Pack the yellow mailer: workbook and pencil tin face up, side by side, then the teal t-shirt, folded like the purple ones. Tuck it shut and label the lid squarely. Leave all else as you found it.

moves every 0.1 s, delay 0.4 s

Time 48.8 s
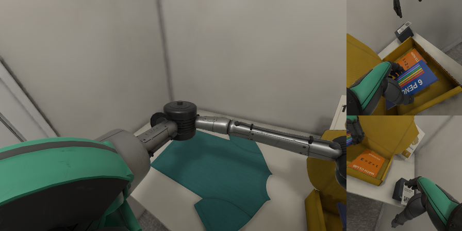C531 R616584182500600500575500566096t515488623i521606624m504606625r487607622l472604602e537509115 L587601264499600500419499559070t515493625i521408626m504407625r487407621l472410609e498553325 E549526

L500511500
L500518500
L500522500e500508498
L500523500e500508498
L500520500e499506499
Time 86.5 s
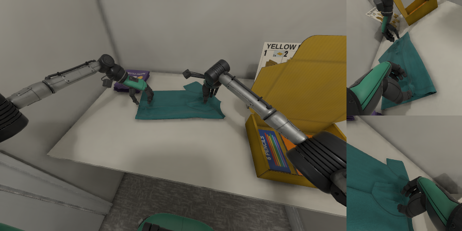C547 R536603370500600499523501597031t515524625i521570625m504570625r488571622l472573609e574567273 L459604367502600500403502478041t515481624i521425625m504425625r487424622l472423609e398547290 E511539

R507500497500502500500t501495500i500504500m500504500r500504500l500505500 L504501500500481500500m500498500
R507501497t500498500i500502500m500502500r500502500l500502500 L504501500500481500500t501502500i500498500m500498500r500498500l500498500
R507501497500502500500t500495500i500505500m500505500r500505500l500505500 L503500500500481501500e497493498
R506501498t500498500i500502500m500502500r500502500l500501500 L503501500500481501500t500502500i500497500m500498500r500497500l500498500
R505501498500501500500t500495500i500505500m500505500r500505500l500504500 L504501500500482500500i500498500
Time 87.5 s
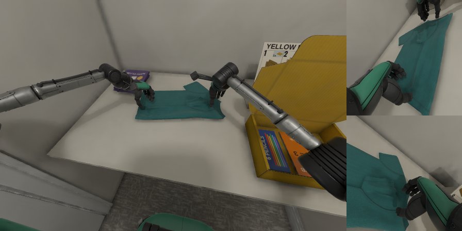C547 R543605367500600499529501596052t515514625i521580625m504580625r488581622l472582609e580568270 L463605367501600499442500419052t515487624i521419625m504420625r487419622l472417610e392544286 E511539

R503504498500501500500t500496500i500503500m500504500r500503500l500503500 L504504500500481501500
R503507498i500502500 L505506500500482501500e509501508
R503511499 L504510501500483500500
R503514499 L504513501501486500500
R502512499 L502513500500489500500
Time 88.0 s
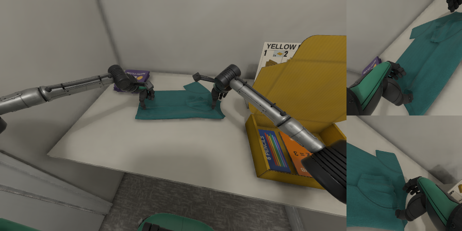C547 R545606366500600499532501595060t515510625i521584625m504584625r488585622l472587609e581569269 L465606368500600499470500405057t515489624i521417625m504417625r487417622l472414609e395545288 E511539

R501509499 L502509500500493500500
L501504500500496500500
hold
hold
R500500500
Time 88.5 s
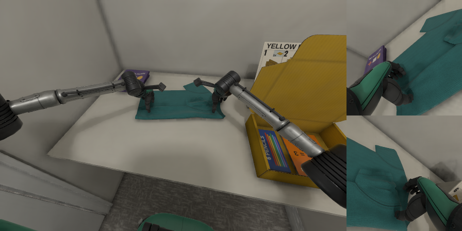C547 R547612365500600499532501595064t515507625i521586625m504587625r488586622l472588609e581571268 L467612368501600500497500400058t515490624i521417625m504417625r487417622l473414609e399547291 E511539

L500501499
R500501500
R500501499 L500502500
R500501499
R500501500 L500502500
R500502500
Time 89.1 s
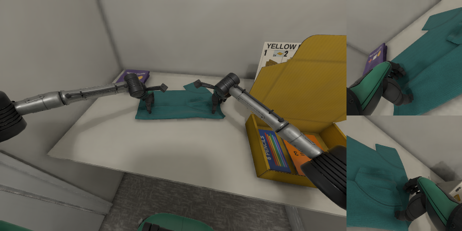C547 R547613365500600499532501595064t515507625i521586625m504587625r488586622l472588609e581571268 L467613368500600500498500400058t515490624i521417625m504417625r487417622l473414609e400548291 E511539

L500502500
hold
L500502499
hold
L500501500
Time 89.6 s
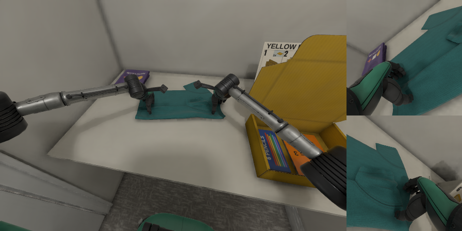C547 R547613365500600499532501595064t515507625i521586625m504587625r488586622l472588609e581572267 L467614368500600499498499400058t515490624i521417625m504417625r487417622l473414609e400548292 E511539

hold
Rt501500499
hold
Lt501500500
R500501500500501500500
R500501500499502500500 L500501500500500501500
R500501500498501500500 L500502500
R500501501498500501500t500500501
R500501501497500501500
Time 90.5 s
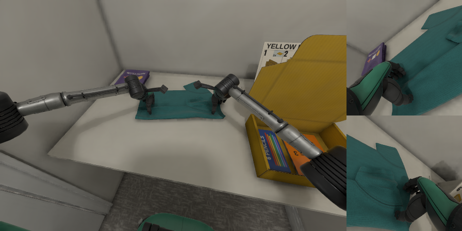C547 R547613365500600499532501595064t515507624i521586625m504587625r488586622l472588609e581572268 L467614368500600499498499400058t515490624i521417625m504417625r487417622l473414609e400548292 E511539

Lt501499500
hold
R500502500499500501500t500498500i500502500m501501500r500502500l500502499 Lt501502500i500498500m500497500r500497500l500498500
R500502499m501502500 L500502499i500497500
R500502498499499500500t500497500i500504500m501503500r500503500l500503499 L500502498t501503500m500496500
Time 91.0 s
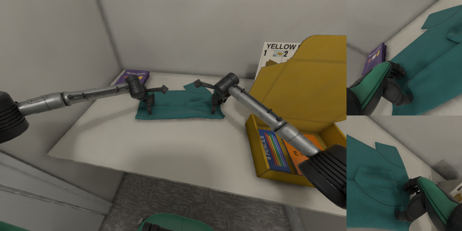C547 R547613366499600496533504594064t515507625i521586625m504587625r488586622l472588609e580571269 L467614368500600499498499400058t515490624i521417625m504417625r487417622l473414609e400548292 E511539

R500502498499498500500i500504500m500504500r500503500l501500500 L500502497t501505500i500496500m501495500r500497500l500498499
R500502498t500497500i500505500m500504500l501500500 L500502497r501498500l500499500
R500502498500499500500t500497500i500505500m500504500r500503500l500502500 L500502497t501508500i500494501m500494501r501496500l500497499
R500502498500498500500t500497500i500505500m500504500r500503500 L500502497i500496501m500496501r500498500l500499500
R501502498499498500500t500497500i499505500m500504500r500503500l500503499 L500502497t501510500i500494500m500494500r500496500l500496499
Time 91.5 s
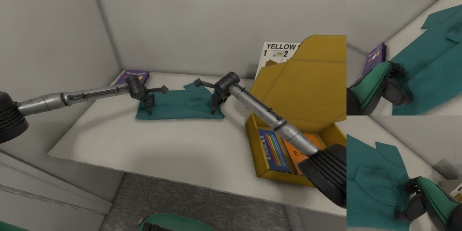C547 R547613365499600495532505594068t515505625i521588625m504589625r487589622l472591608e580571269 L467614368500600499498499400061t515490624i521414625m504414625r487414622l472412609e400548292 E511539

R501501498t500496500i500506500m500505500r500503500l500504499 L500502498t500509499i500495499m500494500r500497500
R500502498499499500500i500505500m500505500 L500502498t500509499i500494499m500492500r500495500l500496498
R500502498499498500500t500496500i500505500m500505500r500503500l500504498 L500502497t500509499i500494499m499491500r500495500l500495498
Rt500498500i500504499 L500502497i500499500
R501501499500499500500t500497500i500505499m500504500r500504500l499505498 L500502498t500506499i500499500m499492499r500496500l499494498
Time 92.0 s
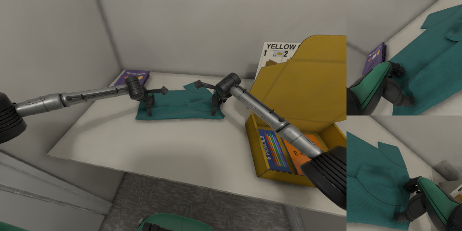C547 R546613364499600495530505595078t515501625i521594625m504594625r487593622l473593608e581572268 L467614366500600500498500400076t516499624i521407626m505408625r488409622l472408608e399548291 E511539

R501502498500498500500 L500502498r500497500
R500502498t500497500i500504500m500503500r500504500l499505498 L500502497t499504499i500498500m500493499r500496500l500496498
R500501498499499501500 L500502497t499502500
R500502498499499501500i500501500 L499502498t499499501m500496500
R500502499499499500500t500501500r500499499l500499500 L499502499t500496502i500500501m500499501
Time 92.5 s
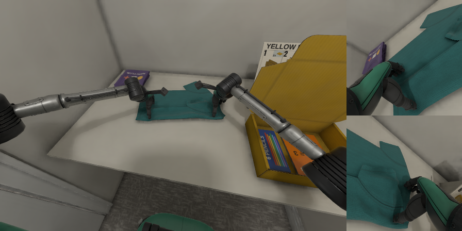C547 R547613363499600496527504596090t515496625i521602625m504601625r487598622l472597606e583572267 L467614365500600500498500400095t516510623i521401625m504399625r488402622l472403606e399548291 E511539

Rt500506501i500496501m500497500r500496499l500497501 Lt500495501m500500501
Rt500511502i500492502m500495501 Li500503501r500501500l500501500
Rt500512502i500491503m500495501 Lt500493502i500505501m500503501r500505500l500503502
Rt500507501i500493502r500499500 Lt500490503i500507501m500505501
Rt500501500i500497501m500499500 Lt500489503i500507501
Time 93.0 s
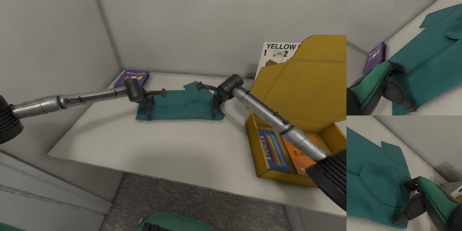C547 R546613362499600495525505597092t515496625i521604625m504603625r487599621l472598605e583572266 L467615364500600500498500400096t515509624i521399625m504395625r487400622l472400605e398548290 E511539

Rt500497499 Lm500504500
Rt500496499i500499500m500501500 Lt500493501i500505500m500503500
Li500503500
Rt500497500r500499500l500499501 Lt500498500
Rt500498500 Li500501500r500501500l500501501
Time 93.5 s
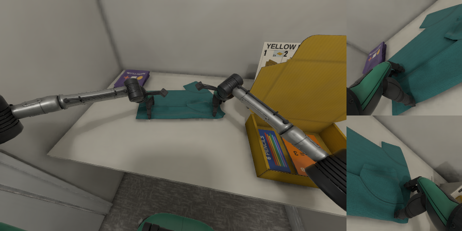C547 R546613362499600496525505597079t515505626i521599626m504598626r487596621l472597606e583572266 L467614364500600500498500400084t515500626i521404626m504398626r488404622l472404606e398548290 E511539

Rt500498500i500499500 Lt500502499i499500500
Rt500498499 Lt500503499i500499500
Lr500501500
R501500499500498500500t500498499i500499500 L500501500t501504499i500498500m500499500r500499500l500497499
R501498499500495500500 L500498500t501506499i500495500r500495500l499494498
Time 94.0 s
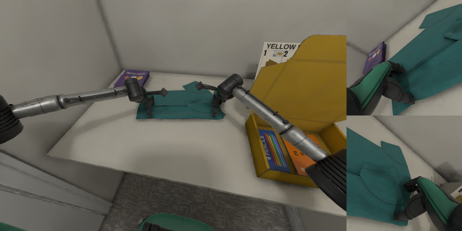C547 R546613362499600495525505597084t515500626i521600626m504599626r487596621l472596607e583572266 L467614364500600500498500400079t515498626i521406626m504400625r488405622l472405607e398548290 E511539

R500495500501492500500t500498500i501500500r500501501l500501499 L500495500t500507499i500494499r500493500l499493497
R499491500502491500500t500497500i500501500m500501500r500503501l500503498 L500492500t500506499i500495499m500499500r500494500
R500491500502491500500t500496500r500505500l500504498 L500490499m500499500
R500492500502492500500 L500491499499501499500
R500495500501494500500l500505498 L500493500
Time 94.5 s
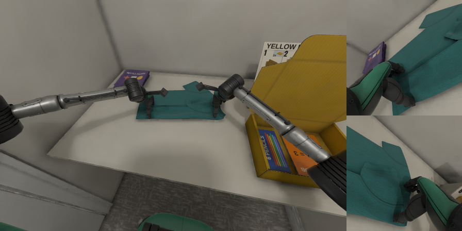C547 R547613362500600496520504598086t515498625i521599626m504599626r487596621l472596607e585572265 L467614364499600500498500400088t515503625i521402626m504400625r488402622l472403606e398548290 E511539

R500497499500496500500 L500496501500500500500
R500498500
hold
hold
Rr500499500l500501500 Lt500499500i500501500m500501500
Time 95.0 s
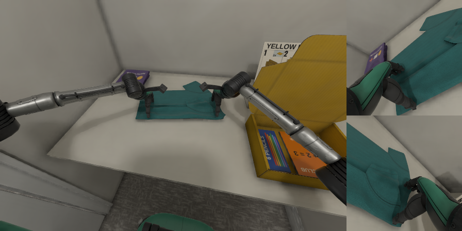C547 R547609362500600499507501600092t514493625i521600626m504600626r487601621l472599605e587571264 L467610364500600499497499400094t515508624i521398625m504399625r488398622l472399604e397547290 E511539

R499499499t501501500r500498500l500498501 L500499499t500496501i500503501r500502500l501501501
R497499500t501509502i500495501m500498500r500496500l500496502 L501498499t500490502i500505501m500502500r500504500l501503502
R496498500t500504500i500496500m500496500 L501497500t500497500i500502500m499500500
R496498500t500506501i500497501m500499500r500497500 L501498500t500492501i500504500m500502500r500505500l500504502
R496498500t500516501i500493501m500496500r500498500l500499501 L501498500t500503499i500499499m500502500r500501500
R496499500t500499499i500498499r500495500l500497501 L502498499t500499499i500503500m500505500r500504500l500503501
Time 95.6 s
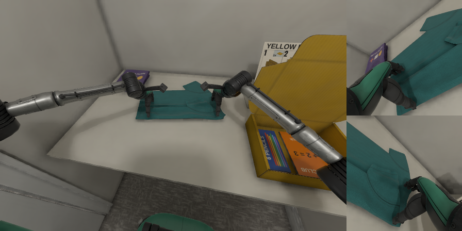C547 R546609362500600499506501600091t515494625i521600626m504600626r487599621l473599605e587571264 L467610364500600499497499400091t515506625i521400626m504399625r488399622l472400605e397547290 E511539

R496499500t500497499i500500499m500496500 Lt500500499i500504500m500505500r500504500l500502501
R496499499t500493498i500501499m500496500r500494500l500498501 L501498499t500498499m500505500l500503501
R496499499t500499499i500497500m500496500l500497501 Lt500496500i500504500m500505500r500504500l500502501
R496499500t500502500i500494500m500495500r500495500l500495502 L501499500t500495500i500504500m500505500r500504500l500504501
R496499500t500504500i500497500m500495500 L501499500t500494500m500505500r500505500
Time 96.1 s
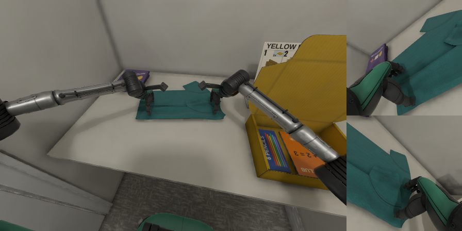C547 R544608362500600499506501600076t515503625i521593626m504594626r487593621l472594607e586571265 L467609363500600499497499400080t515500625i521406626m504404625r488406622l473406607e397547290 E511539

R496499500t500504500i500497500m500495500r500495500l500495501 L501499499t500495500i500504500m500505500r500505500l500505501
R496499499i500497500m500495500r500497500 L501499499t500495500i500504500m500505500r500505500
R496499499t500505500i500494500m500495500r500495500l500497500 L501500499t500495500i500504500m500505500r500505500l500505500
R496500499t500503500i500497500m500495500l500497500 L502500499t500496500i500504500m500505500r500504500
R496500500t500506500i500495500m500495500r500495500l500496500 Lt500496500i500504500m500505500r500505500l500505500
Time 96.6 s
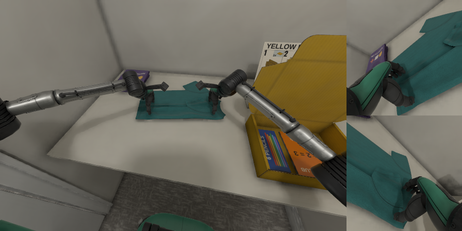C547 R542608362500600499506501600070t515504625i521589626m504588626r487587621l472589609e585571266 L468608363500600499497499400068t515494624i521411626m504411625r488412622l472411609e398546290 E511539

R496500500t500503500m500495500 Lt500496500i500504500m500505500r500505500
R496499499t500506500i501494500m500494500r500495500l500497500 L501500499t500496500i500506500m500505500r500505500l500506500
R496500499t500509500m500494500r500495500l500497500 Lt500496500m500505500r500505500l500505500
R496500499t500511500i500493500m500494500r500495500l500494500 L501500499t500494500i500507500m500505500r500505500l500505500
R497501499t500510500i500494500m500494500r500495500l500497500 L501501499i500506500m500505500r500505500l500505500
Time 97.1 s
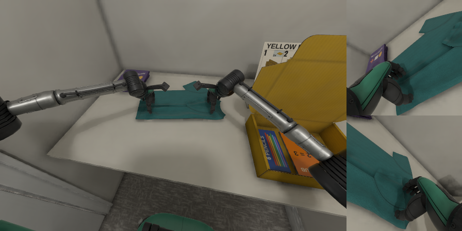C547 R540608362500600499506501600057t515510625i520583626m504580626r488580621l473582610e584571266 L468608363500600499497499400055t515488624i521417626m504419625r488419622l472418609e398547290 E511539

R497501499t500505500i500492500m500494500r500495500l500495500 L501502499t500494500i500507500m500505500r500505500l500505500
R496502499t500504500i500493500m500494500r500495500l500492500 L501502499t500491500i500506500m500505500r500505500l500505500
R496502499t500505500i500493500m500494500r500496500l500490500 L501502499t500494500i500506500m500507500r500505500l500505500
R497502499i500493500m500494500r500495500l500494500 L501502499t500491500i500506500m500505500r500505500l500505500
R497502499t500507500i500493500m500494500r500493500l500495500 L501503498i500506500m500507500r500507500l500505500
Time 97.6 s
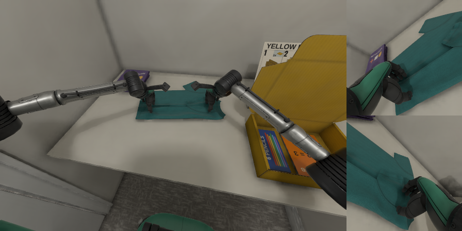C547 R538608361500600499506501600034t515523625i521573626m504570626r488572621l472576610e583572266 L469609363500600499497499400038t515480624i521427626m504427625r488428622l472427609e398547291 E511539

R497502499i500493499m500494499r500496500l500494500 L501503499t500496500i500506500m500505500l500505500
R497502499t500505499i500494499r500495500l500494499 L501502499t500496500i500506500m500505500r500506500l500505500
R498501499t500505498r500495500 Lt500496500i500505500m500505500r500505500l500505500
Rt500511497i500494499m500497499 Li500502500m500501500
Rt499500500i500499500m500499500r500499500 L500500500t500492498i500506498m500503499
